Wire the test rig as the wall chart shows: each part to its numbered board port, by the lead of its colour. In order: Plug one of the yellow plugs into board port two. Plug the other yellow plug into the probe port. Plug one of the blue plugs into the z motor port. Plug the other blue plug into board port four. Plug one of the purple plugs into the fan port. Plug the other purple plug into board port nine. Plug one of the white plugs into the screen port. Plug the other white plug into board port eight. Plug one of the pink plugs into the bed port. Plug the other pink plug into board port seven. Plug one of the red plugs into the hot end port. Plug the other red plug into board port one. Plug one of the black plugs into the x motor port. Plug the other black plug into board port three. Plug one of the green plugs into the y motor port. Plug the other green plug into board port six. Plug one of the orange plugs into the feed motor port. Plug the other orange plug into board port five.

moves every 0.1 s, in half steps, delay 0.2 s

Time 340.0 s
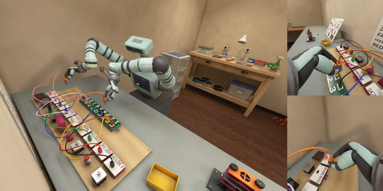C530 R384598444454571447425500566005t514526604i514550605m506538552e406553522 L462598396454571447425500566005t513474604i513450605m506462553e528546409

hold
hold
hold
R489510487e503502480
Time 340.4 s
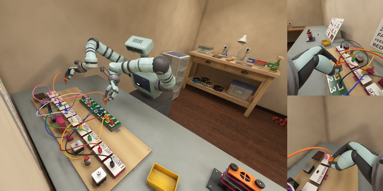C530 R384598444454571447425500566005t514526604i514550605m506538552e406553522 L462598396454571447425500566005t513474604i513450605m506462553e528546409

R472526470e502512464
R459544455e495532450 Lt501486495
R451556447502502502500e494544439
R459556455e500538442
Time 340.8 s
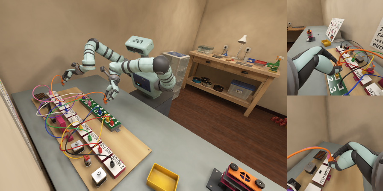C530 R378604437454571447425500566005t514526604i514550605m506538552e406556516 L462598396454571447425500566005t513474604i513450605m506462553e528546409

R474552470e499534460
R487534483
R493518491
R498508498
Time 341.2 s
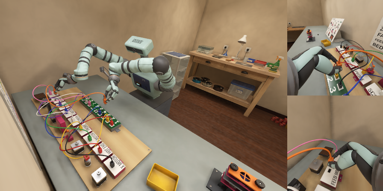C530 R371616430453571448425499567005t514526604i514550605m506538552e406562507 L462598396454571447425500566005t513473604i513450605m506462553e528546409

hold
hold
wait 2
R500502500498498498500
R498508500496498496500
